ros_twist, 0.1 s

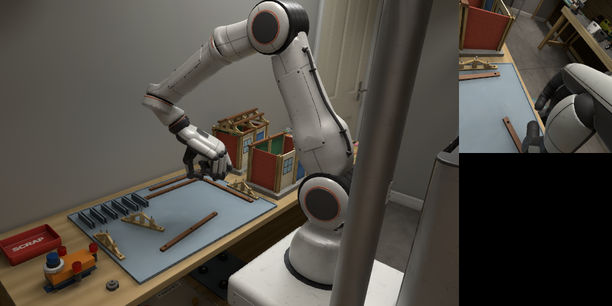R 492 -54 140, 1 -1 -100, -77 -64 0, 11, tips 25 44 154, 25 90 156, 9 62 105, -14 57 94, -31 56 84. Base. Camera -208 623 616, 63 -69 -36, -73 -68 4

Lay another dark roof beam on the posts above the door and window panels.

twist: {linear: {x: -0.041, y: 0.207, z: -0.122}, angular: {x: -0.02, y: -0.01, z: -1.24}}
gripper: {position: 0.011}
thumb: {thumb_x: 0.000, thumb_y: 0.000, thumb_z: 0.000}
index: {index_x: 0.000, index_y: 0.000, index_z: 0.000}
middle: {middle_x: 0.000, middle_y: 0.000, middle_z: 0.000}
ring: {ring_x: 0.000, ring_y: 0.000, ring_z: 0.000}
little: {little_x: 0.000, little_y: 0.000, little_z: 0.000}
cmd_vel: {linear: {x: 0.000, y: 0.000}, angular: {z: 0.00}}
